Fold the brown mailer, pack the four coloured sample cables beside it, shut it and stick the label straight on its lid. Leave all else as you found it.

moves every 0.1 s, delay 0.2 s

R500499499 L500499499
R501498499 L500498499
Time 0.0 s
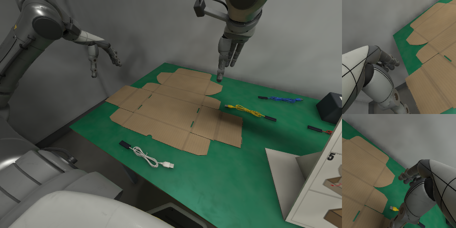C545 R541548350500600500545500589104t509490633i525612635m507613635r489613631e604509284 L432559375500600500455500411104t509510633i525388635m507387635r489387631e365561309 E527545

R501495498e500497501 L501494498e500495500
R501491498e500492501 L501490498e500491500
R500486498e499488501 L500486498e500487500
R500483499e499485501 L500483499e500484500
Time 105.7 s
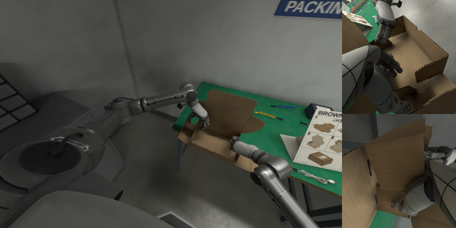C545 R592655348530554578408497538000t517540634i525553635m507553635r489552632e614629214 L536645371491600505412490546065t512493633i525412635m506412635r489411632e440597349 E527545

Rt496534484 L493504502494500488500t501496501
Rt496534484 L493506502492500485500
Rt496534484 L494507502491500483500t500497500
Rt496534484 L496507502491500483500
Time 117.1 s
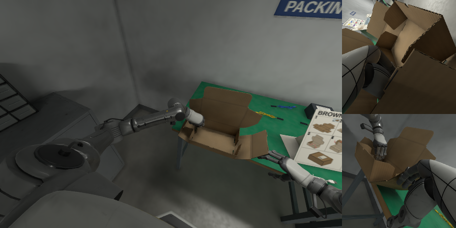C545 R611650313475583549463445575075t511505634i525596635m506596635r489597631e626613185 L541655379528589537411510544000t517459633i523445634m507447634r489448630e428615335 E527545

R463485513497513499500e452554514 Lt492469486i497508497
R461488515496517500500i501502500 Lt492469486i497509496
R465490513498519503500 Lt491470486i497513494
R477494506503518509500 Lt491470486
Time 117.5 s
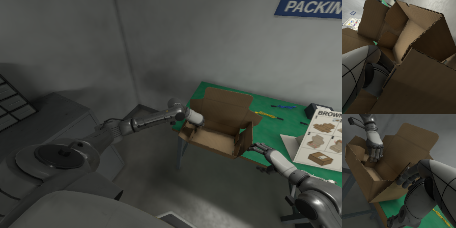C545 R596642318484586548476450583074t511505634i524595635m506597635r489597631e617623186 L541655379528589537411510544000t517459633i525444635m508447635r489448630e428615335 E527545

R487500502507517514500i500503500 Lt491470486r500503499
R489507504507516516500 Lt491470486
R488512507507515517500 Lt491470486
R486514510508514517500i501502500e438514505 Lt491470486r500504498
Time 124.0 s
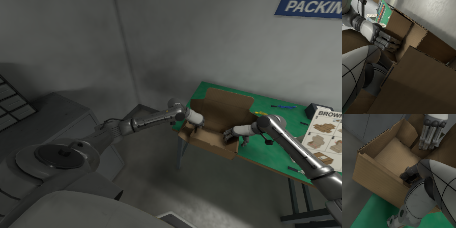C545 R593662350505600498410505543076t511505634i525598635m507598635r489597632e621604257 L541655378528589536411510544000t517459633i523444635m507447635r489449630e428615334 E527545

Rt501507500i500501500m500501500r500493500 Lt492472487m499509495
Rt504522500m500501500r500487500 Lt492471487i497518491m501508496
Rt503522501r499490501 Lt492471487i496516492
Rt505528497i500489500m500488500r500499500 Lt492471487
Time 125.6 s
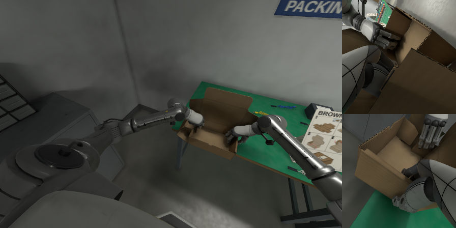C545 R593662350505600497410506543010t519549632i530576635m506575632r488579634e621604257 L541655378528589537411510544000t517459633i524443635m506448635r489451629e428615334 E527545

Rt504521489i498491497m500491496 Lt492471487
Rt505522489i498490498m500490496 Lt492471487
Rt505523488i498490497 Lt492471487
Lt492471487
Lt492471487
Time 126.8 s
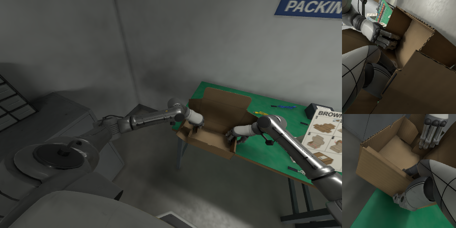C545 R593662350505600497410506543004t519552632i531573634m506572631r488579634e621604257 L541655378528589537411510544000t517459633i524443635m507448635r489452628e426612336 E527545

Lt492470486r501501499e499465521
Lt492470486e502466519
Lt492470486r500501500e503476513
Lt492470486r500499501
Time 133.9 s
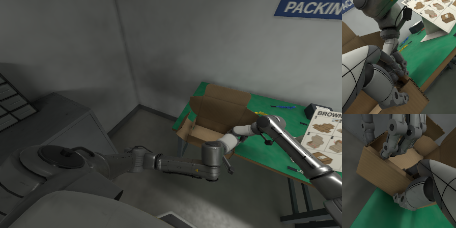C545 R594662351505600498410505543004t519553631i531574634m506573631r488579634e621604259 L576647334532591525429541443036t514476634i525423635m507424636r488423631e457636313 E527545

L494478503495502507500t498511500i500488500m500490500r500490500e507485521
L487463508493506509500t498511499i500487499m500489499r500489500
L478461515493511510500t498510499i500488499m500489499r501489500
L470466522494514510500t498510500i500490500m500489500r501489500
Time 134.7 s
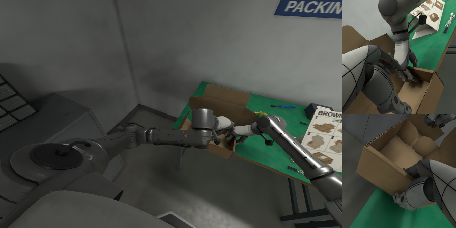C545 R593662351504600498410505543004t519554631i531574634m506573631r488579634e620604257 L560629343518598509411521459084t510499634i525399636m507399635r489398632e449619333 E527545

L458491535499520498500i500495499
L459493536499519496500
L458498537499518493500
L459503538498516490500
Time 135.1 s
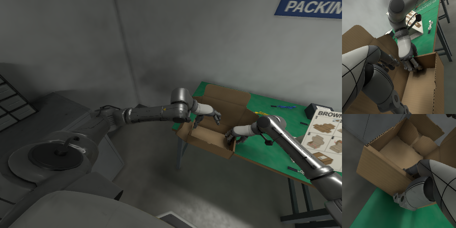C545 R593662350504600498410505543004t519554631i531574634m506573631r488579634e621604257 L543626357521598502403521489104t509509633i525389635m507388635r489387632e425602343 E527545

L459507540498514487500e471482495
L460510540498513485500e484502491
L462512538498512484500
L466515535497512484500
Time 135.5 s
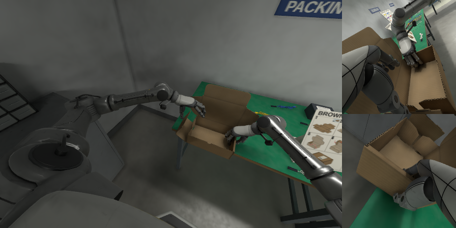C545 R593662350504600498410505543004t519554631i531574634m506573631r488579634e621604257 L527627373536593494407536511104t509510633i525389635m507388635r489387632e408588343 E527545

L479523523497510485500
L492531510497506488500
L502534501497503491500
L506534496497502492500
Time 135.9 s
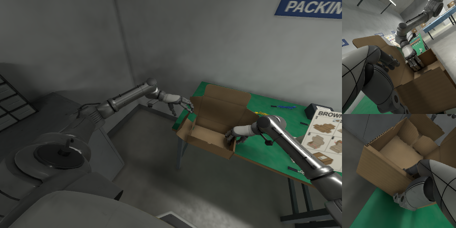C545 R593662350505600498410505543004t519554631i531574634m506573631r488579634e621604257 L516634385555582484421557523104t509510633i525389635m507388635r489387632e410598339 E527545

L508533494498501492500
L509530493498501493500
L513518491498502496500e519510500
L517503490500503499500
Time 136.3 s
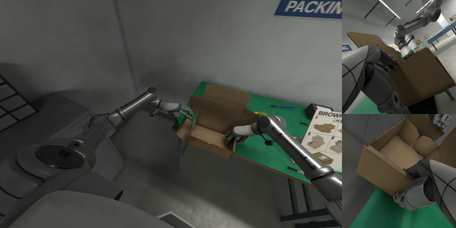C545 R593662350505600498410505543004t519554631i531574634m506573631r488579634e621604257 L519648384564574479430568523104t509510633i525389635m507388635r489387632e419610335 E527545

L518493490500503501500
L517489490500503501500
L515486491500504500500
L514485491500504500500
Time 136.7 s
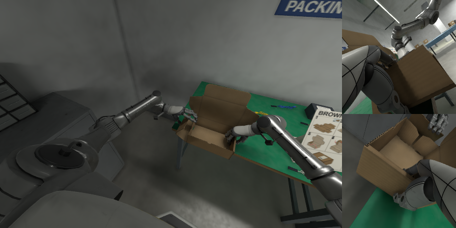C545 R593662350504600498410505543004t519554631i531574634m506573631r488579634e621604257 L526649380565572475432569525104t509510633i525389635m507388635r489387632e424612335 E527545

L515486490500504500500
L516488490500504500500
L515490491500504500500
L513493492
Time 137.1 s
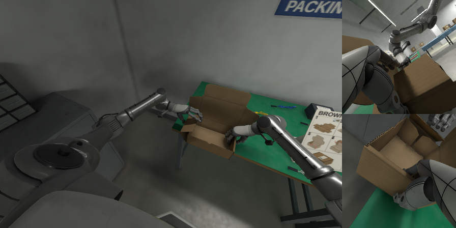C545 R593662350505600498410505543004t519554631i531574634m506573631r488579634e621604257 L532644376563572472434569529104t509511632i525389635m507388635r489387632e427611337 E527545

L511495493500502499500
L510496494t500497500
L507497496e506497503
Lt501496501
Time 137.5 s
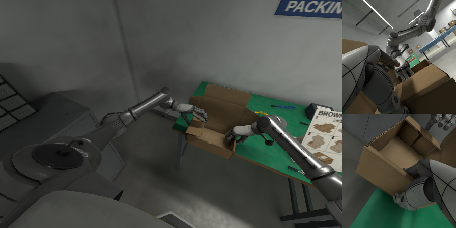C545 R593662350505600498410505543004t519554631i531574634m506573631r488579634e621604257 L537641373562572469435569531104t509512632i525389635m507388635r489387632e431611338 E527545

L500499499500500500500t501495501
Lt501494502
hold
Lt501496501
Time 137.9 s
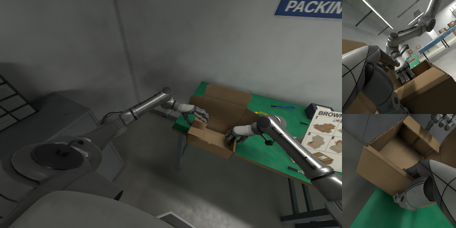C545 R593662350504600498410505543004t519554631i531574634m506573631r488579634e621604257 L539641372562572469435569532104t509510632i525389635m507388635r489387632e431610339 E527545

Lt501495502i500499500m500501500
L499500499t501496501i500502500m500504500r500504500
L498502500t500497501i500506500m500508500r500507500
L497502501t500499500i500509500m500510500r500510500
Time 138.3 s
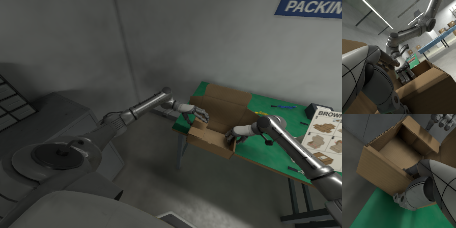C545 R593662350504600498410505543004t519554631i531574634m506573631r488579634e621604257 L538641372562572469435569532104t509508633i525389635m507388635r489387632e431610339 E527545

L498502501i500509500m500510500r500510500
L498502501i500510500m500510500r500510500
Li500510500m500511500r500510500
L499501500i500511500m500511500r500511500
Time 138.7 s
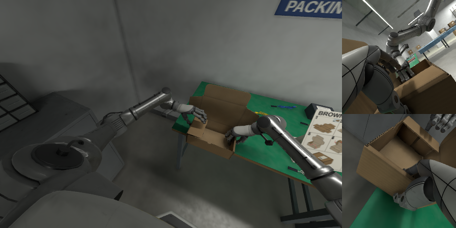C545 R593662350504600498410505543004t519554631i531574634m506573631r488579634e621604257 L537642373562572469435569531092t509508633i525400636m507400635r489400632e431610339 E527545

L498502500i500510500m500511500r500511500
L498502501i500511500m500511500r500511500
L498502501t500491502i500500499m500499500r500503500
L499502501t500490502i500498500
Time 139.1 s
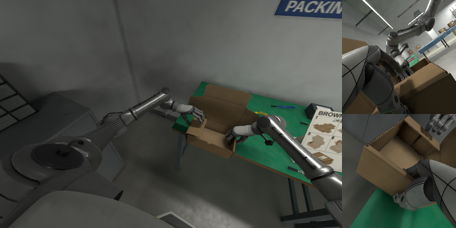C545 R593662350504600498410505543004t519554631i531574634m506573631r488579634e621604257 L537643374562572469435569532078t509508633i525414636m507414635r489414632e431610339 E527545

L499502500t501487501i500500499m500499499r500499500
L499501500501501501500t500490500i500503500r500503500
L499501499502501503500t500493500m500503500
L500501499502500504500t500495500i500502500m500502500r500503500
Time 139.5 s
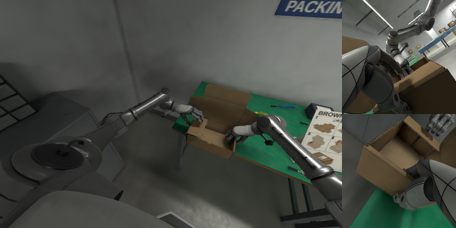C545 R593662350504600498410505543004t519554631i531574634m506573631r488579634e621604257 L536644374562572469435569532068t510499635i525416635m507414635r489416632e432610338 E527545

L500501500502500504500t500495500i500503500m500502500r500503500
L500502500502500504500t500495500m500502500
L500502500502500504500t500495500i500503500m500503500r500503500
L499501500502500504500t500495500i500503500m500503500r500503500
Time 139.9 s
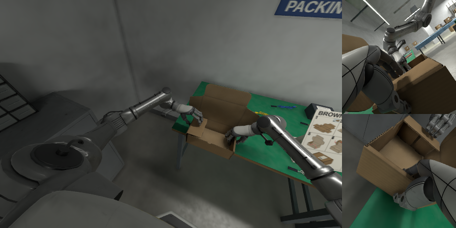C545 R593662350504600498410505543004t519554631i531574634m506573631r488579634e621604257 L536646375557577471431564534060t511494634i525419635m507417635r489420632e432609339 E527545

L499501500502500504500t500495500i500503500m500503500r500504500
L499501500502500504500t500494500i500503500m500503500r500504500
L499501500502500505500t500494500i500503500m500504500r500504500
L500501499503500505500t500494499i500504499m500504500
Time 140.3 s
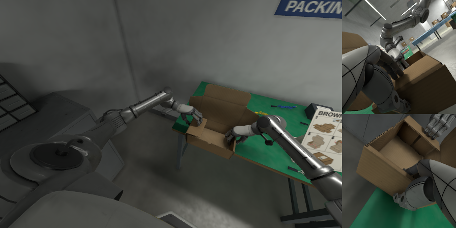C545 R593662350504600498410505543004t519554631i531574634m506573631r488579634e621604257 L535647375553581473428559536054t512492634i525422635m507421635r489424632e431608340 E527545

L501500498503500504500t500494499i500504499m500504500r500503500
L502501498504500507500t500493499i500505500m500505500r500504500
L504502498506500512500t500493500i500504500r500505500
L505503497508500516500t500492500i500504500m500504500r500504500e504481513
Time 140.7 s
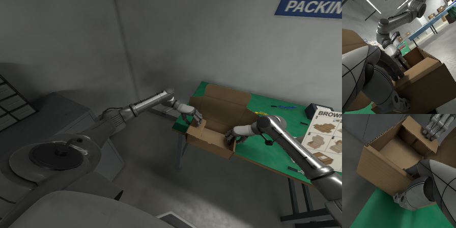C545 R593662350504600498410505543004t519554631i531574634m506573631r488579634e621604257 L535648375547585476424553538045t512488634i525427634m507425635r489428632e430606341 E527545

L505504496508500517500t500492500i500504500m500504500r500504500e506480513
L504505496508500516500t500492500i499505500m500504500r500504500e509483511
L504508496508500515500t500492499i499505499m500505499r500504499e511486509
L503510497508500515500t500494499r500505499
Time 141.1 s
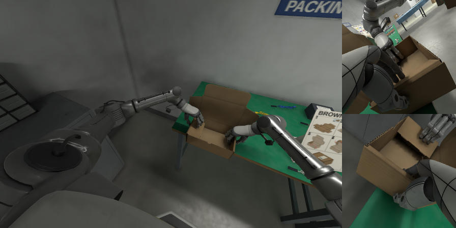C545 R593662350504600498410505543004t519554631i531574634m506573631r488579634e621604257 L536650375526596486414530542036t513483634i525431635m507430635r489434632e431599346 E527545

L503511499507500514500t499496499i500503500m500504500r500504500
L501512500506500511500t499499500m500502501r499500500
L498513503505500508500i501500501r500501500
L495513505504500507500t500498500i500501500m500502500
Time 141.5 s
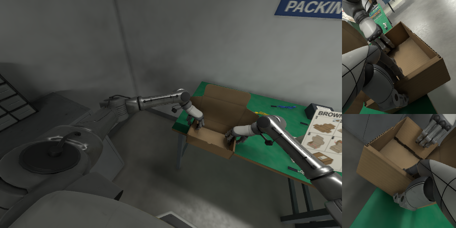C545 R593662350504600498410505543004t519554631i531574634m506573631r488579634e621604257 L536655375505600497411506544027t514479634i524436634m507435635r489438632e436594350 E527545

L494513506503500506500t500497501i500498501m500499501r500497500
L496509504502500504500t501496501i500489501m500489500r500484500
Lt500501500i500485500m499481499r500483500
L499500500t500503500i500488500m499482499
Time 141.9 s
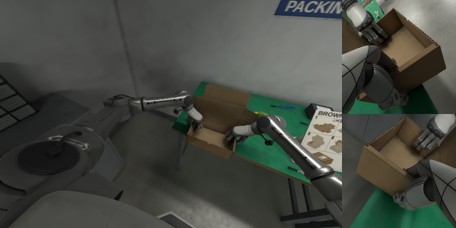C545 R593662350504600498410505543004t519554631i531574634m506573631r488579634e621604257 L534661377496600502411495544026t514476634i524434635m507435636r489436631e439593350 E527545

Li500493499r500494500
Li500497500m500499501
R500499499500500500500 Li500498500m501504501r500499500
hold
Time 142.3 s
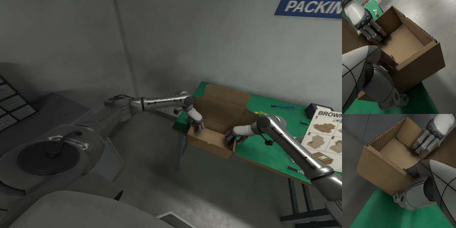C545 R593662350504600498410505543004t519554631i531574634m506573631r488579634e621604257 L534661378495600502411495544045t514478634i525419635m506415635r489420632e440593350 E527545

Lm500502500
Li500501500
Li500502500m500502499
R499500499
R499500498 Lm500502499
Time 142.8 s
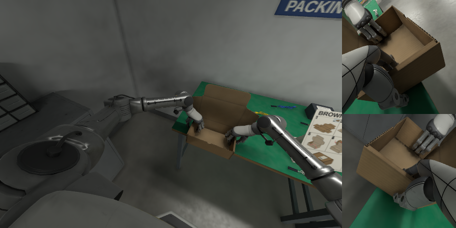C545 R593662350504600498410505542004t519554631i531574634m506574631r488579634e621604257 L534661377495600502411495545044t514479634i525418635m506418636r489419632e439593350 E527545

R499501497
R499501497500501499500 L499498498i500501500m500502500
hold
L500499499
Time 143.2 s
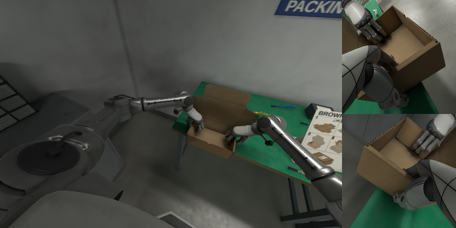C545 R593662350504600498410505543004t519554631i531574634m506574631r488579634e621604256 L534661377495600502411495545043t514479634i525419635m506419635r489419632e439593350 E527545

hold
hold
Lt503483500i501507501m500499500r500508501
Lt504475497i501515497r499514497
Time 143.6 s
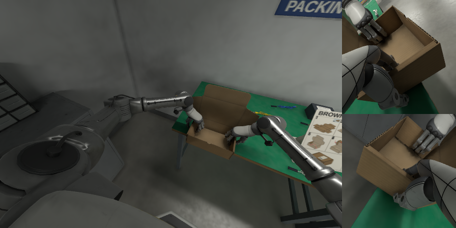C545 R593662350505600498410505543004t519554631i531574634m506574631r488579634e621604256 L534661377495600502411495545043t514479634i525420635m507420635r489419632e439593350 E527545

Lt505474495i502515497m500508501r499514496
Lt505473491i501515496m500514495r499514495
Lt506471488i499514495m500514495r500513495
Lt506471487i497512495m499513494r500513494
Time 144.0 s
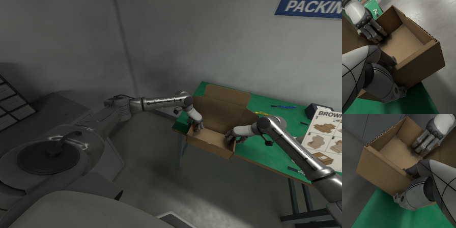C545 R593662350505600498410505543004t519554631i531574634m506574631r488579634e621604256 L534661378495600502411494544016t517461633i527432634m507424636r488433629e439593350 E527545

Lt506471486m499512493r501512494
Lm499512493r501512494
Lm500512492
Lt506470485
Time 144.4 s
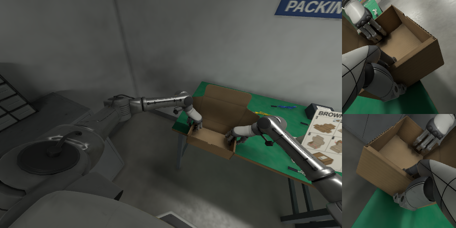C545 R593662350505600498410506543004t519554631i531574634m506574631r488579634e621604256 L533661378495600502411494545004t517457633i527437632m506438629r487439627e439593350 E527545

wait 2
Rt502511495i499495499m500495498
R498500500t500501500i500499500m500499500 L502498498
R497500500t500499500i500501500m500501500r500501500
R497500500
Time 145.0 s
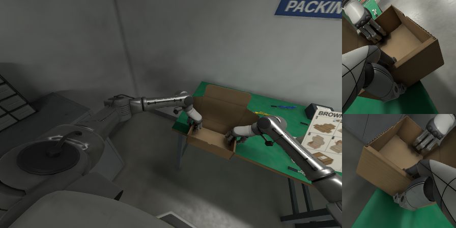C545 R593662350505600498410506543004t519553631i531574634m506574631r488579634e621604256 L534661378494600502411494545004t517458633i526438632m507438629r487439627e440593350 E527545

Rt500501499i500502500m500502500r500502500
R498499500t500501499r500502500
R497498500t500497499i501505500m500505501r500505499
R497498500t497484501i498509501m500511503
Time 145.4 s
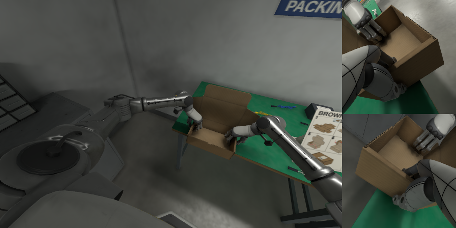C545 R593662350505600498410506543010t518549632i531575634m506575631r488580634e621604256 L534661377494600502411494545004t517458633i526438632m507438629r487439627e440593350 E527545

Rt496473500i497511500m500515503r501505498
R498498500t495468500i497512500m500516502r501505498
Rt497481500i496508500 Li498511495r501506497
Rt499493501i497503501m501505501r500501500
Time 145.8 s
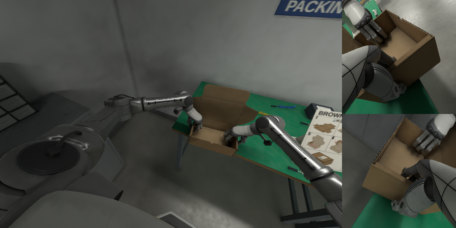C545 R592662350505600498410506543035t516534633i529584635m506586634r488586633e621604256 L534661377495600502411494545004t517457633i526436632m507438629r487442626e440593350 E527545

R499499499m501500500r500498500
R498499500i499498500m500498500
Ri499497499
Ri499497500m500498501r500499500
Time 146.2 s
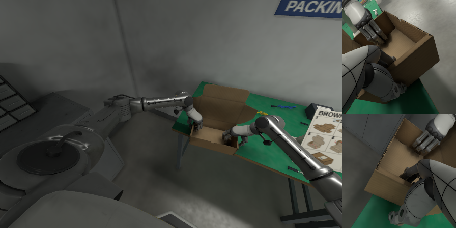C545 R591662350505600498410506543062t513515634i526591636m507596635r488588632e620604256 L534661377495600502411494545004t517457633i527436632m507438629r488442626e439593350 E527545

Ri500497500m500497500
Rm500497500
Ri500498500m500497500
Rm500497500
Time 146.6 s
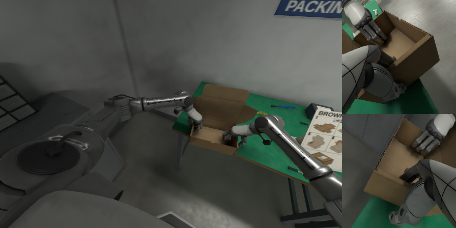C545 R591662351505600498410506543058t513516634i525587635m506592635r488586631e620604257 L534661377495600502411494544004t517457633i527436632m507438629r488442626e439593350 E527545

Rm500497500
Rm500497500
R500498498
R500498497m500497500
Rm500498500
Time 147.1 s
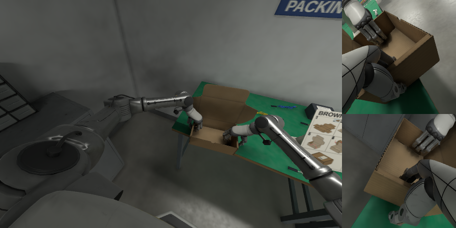C545 R591662351505600498410506543055t513516634i525586635m506588635r488586631e620604257 L534661377495600502411494544004t517457633i527436632m507438629r488442626e439593350 E527545

hold
hold
Re502493505
Re508483506
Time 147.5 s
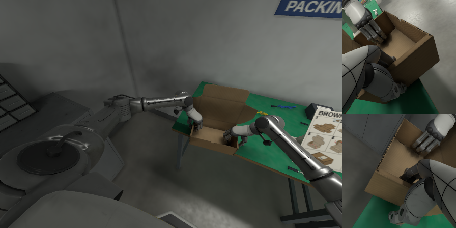C545 R591662350505600498410506543054t513516634i525586635m506586635r488586631e621604256 L534661377495600502411494544004t517457633i527436632m507438629r488442626e439593350 E527545

Re512476508
Re512473509
Re510473510
Re506481508
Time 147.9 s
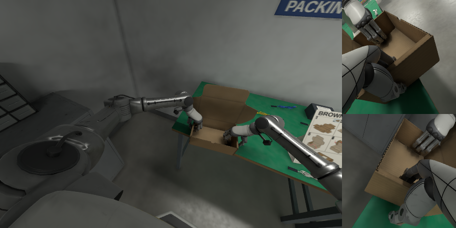C545 R591662350505600498410506543054t513516634i525586635m506586635r488586631e624598257 L534661377495600502411494544004t517457633i527436632m507438629r488442626e439593350 E527545

hold
hold
hold
hold
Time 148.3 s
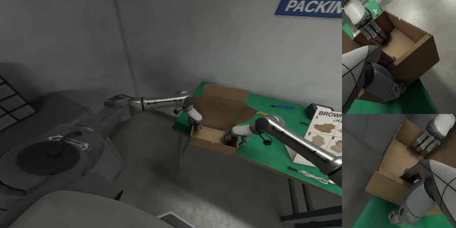C545 R591662350505600498410506543054t513516634i525586635m506586635r488586631e628590259 L534661377495600502411494544004t517457633i527436632m507438629r488442626e439593350 E527545

R499485499t500502500i500497500m500497500r500497500
R499470499t501506500i500494500m500494500r500494500
R499460497t501509500i500491500m500491500r500491500
R497457495t501504500i500495500m500495500r500495500
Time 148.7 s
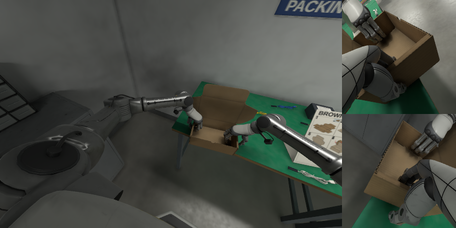C545 R591658350505600498410506543051t513517634i525584635m506584635r488585631e628589259 L534661377495600502411494544004t517457633i527436632m507438629r488442626e439593350 E527545

R489455495501505501500t500503500i500495500m500495500r500495500e511479495
R480458495503510502500t500503500
R471471495505516502500
R463484496507521502500t500505499i500497499
